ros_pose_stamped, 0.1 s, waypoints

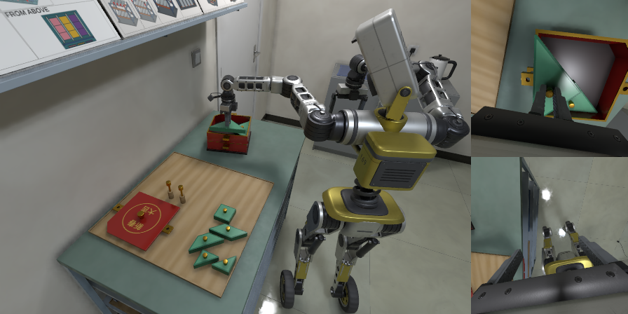R 275 52 1153, 0 0 -100, 0 -100 0, 110. L 375 575 1014, 0 0 -100, 98 -21 0, 15. Base. Camera -727 479 1664, 78 4 -62, 6 -100 2
right_pose: {position: {x: 0.2745, y: 0.0523, z: 1.1530}, orientation: {x: -1.000, y: 0.000, z: 0.000, w: 0.000}}
right_gripper: {position: 0.1100}
left_pose: {position: {x: 0.3749, y: 0.5748, z: 1.0144}, orientation: {x: -0.779, y: -0.627, z: 0.002, w: 0.000}}
left_gripper: {position: 0.0150}
base: {forward: 0.0000, left: 0.0000, turn_left: 0.000}

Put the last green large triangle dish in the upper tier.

right_pose: {position: {x: 0.2742, y: 0.0531, z: 1.1531}, orientation: {x: -1.000, y: 0.000, z: 0.000, w: 0.000}}
left_pose: {position: {x: 0.3777, y: 0.5753, z: 1.0122}, orientation: {x: -0.777, y: -0.630, z: 0.000, w: 0.001}}
left_gripper: {position: 0.0003}
